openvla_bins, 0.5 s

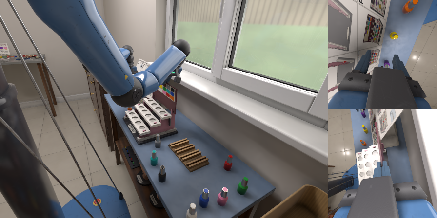R 3 -142 872, -30 46 83, 88 -20 43, 4. L -233 -173 1183, 3 94 35, -88 19 -43, 64. Base. Camera 535, 3 -89 -46

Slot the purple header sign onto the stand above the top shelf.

127 136 132 128 129 129 77 128 128 128 128 128 128 173 128 128 128
